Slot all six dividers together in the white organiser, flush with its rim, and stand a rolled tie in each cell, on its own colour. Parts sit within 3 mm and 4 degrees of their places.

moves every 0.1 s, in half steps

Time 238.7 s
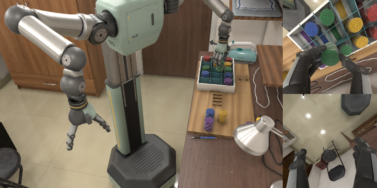C538 R440668416500600500577500564126t500425645i523574647m500574647r477574647e391576468 L619734632500600500578500563044t500532645i523482647m500470646r477479646e578619677

L493526570500480500500e469502519
L496528539500488500500
L501518516
hold
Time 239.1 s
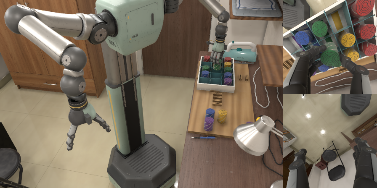C538 R440669416500600500577500564126t500425645i523574647m500574647r477574647e391576468 L619739643500600499570500571044t500532645i523482647m500470646r477479646e574619679

L498500500
hold
hold
hold
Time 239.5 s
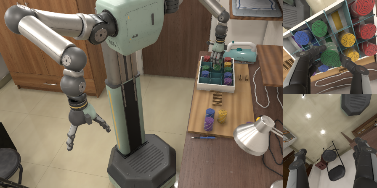C538 R440669416500600500577500564126t500425645i523574647m500574647r477574647e391576468 L619739643500600500571500571044t500532645i523482647m500470646r477479646e574619679

hold
hold
L498498498
hold
hold
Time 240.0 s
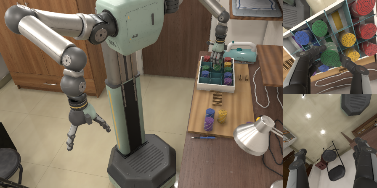C538 R440669416500600500577500564126t500425645i523574647m500574647r477574647e391576468 L619739642500600500571500571044t500532645i523482647m500470646r477479646e574619679

L498498500
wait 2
L498514502
L499534504
L499552504
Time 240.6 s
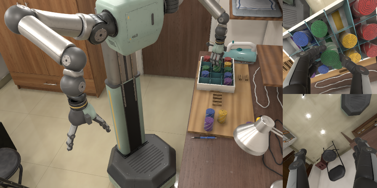C538 R440669416500600500577500564126t500425645i523574647m500574647r477574647e391576468 L618743643500600500571500571044t500532645i523482647m500470646r477479646e577620678

L498562502e547500468
L500550502e547498466
L498530502e531498477
L498512500e516496487
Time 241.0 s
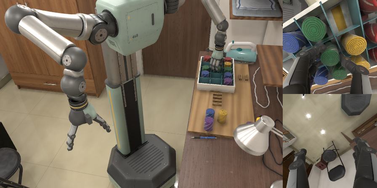C538 R440669415500600500577500564126t500425645i523574647m500574647r477574647e391576468 L619754643500600500571500571044t500532645i523482647m500470646r477479646e585620671

L496504503t500488497i500506498m500508498r500507498e509498492
L498500500t500496499i500502499m500503499r500502499e507496495
L498500500t500501500i500499500m500499500r500499500e502500498
hold
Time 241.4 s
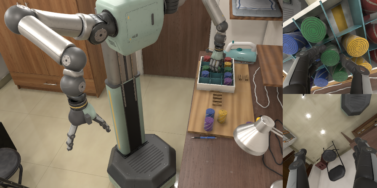C538 R440669416500600500577500564126t500425645i523574647m500574647r477574647e391576468 L618754643500600500571500571046t500533645i523481647m500470646r477478646e587619670

Li500499500m500499500r500499500
Lt500501500i500499500m500499500r500499500
Lt500503500i500497500m500497500r500496500
Lt500507500i500490500m500493500r500490500
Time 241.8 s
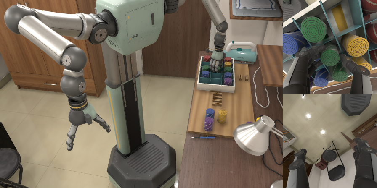C538 R440669416500600500577500564126t500425645i523574647m500574647r477574647e391576468 L618754643500600500571500571050t500535645i523479647m500467646r477475647e586619670

Lt500508500i500484499m500493500r500486500
Lt500505500i500485500m500495500r500490500
Lt500501500m500499500
Lt500499500i500496500m500501500
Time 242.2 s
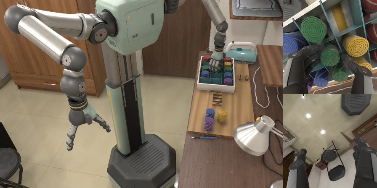C538 R440669416500600500577500564126t500425645i523574647m500574647r477574647e391576468 L618754643500600500571500571061t500541645i523464647m500462646r477464647e586619670

L498496502t500499500i500497500m500500501r500497500
L498480502e493490507
L497464494r500498500e488482512
L492458465500498500500e495486507
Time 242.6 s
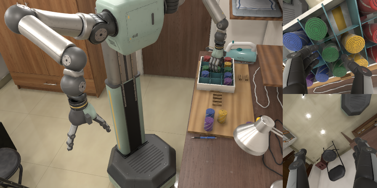C538 R440669416500600500577500564126t500425645i523574647m500574647r477574647e391576468 L618749642500600500570500571061t500540645i523462646m500462647r477462647e585617672

L486462429500496500500e506496497
L485478407500496500500
L485494399500496500500
L483500395500496500500
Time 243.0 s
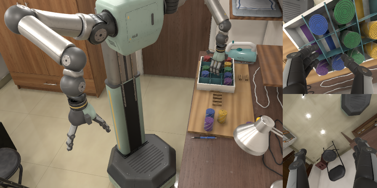C538 R440669415500600500577500564126t500425645i523574647m500574647r477574647e391576468 L615746621500600500568500573060t500540645i523462646m500462647r477462647e589618668

L481502396500496500500
L481500398500496500500
L483500399498496500500
L483500399498496500500
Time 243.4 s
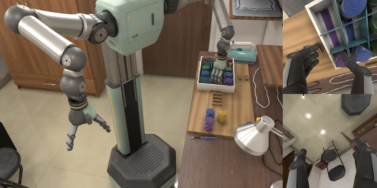C538 R440669415500600500577500564126t500425645i523574647m500574647r477574647e391576468 L612746599501600499566500575060t500540645i523462646m500462647r477462647e601621654

L482500400500496500500
L483500395500494500500
L483500397e543514404
L483500399500496500500e536512401
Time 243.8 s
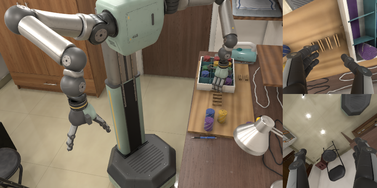C538 R440669415500600500577500564126t500425645i523574647m500574647r477574647e391576468 L608746576501600500563500577060t500540645i523462646m500462647r477462647e611625636

L483500397500496500500e530514400
L482500400498496500500e522514397
L482500400498496500500
L483500399500494500500
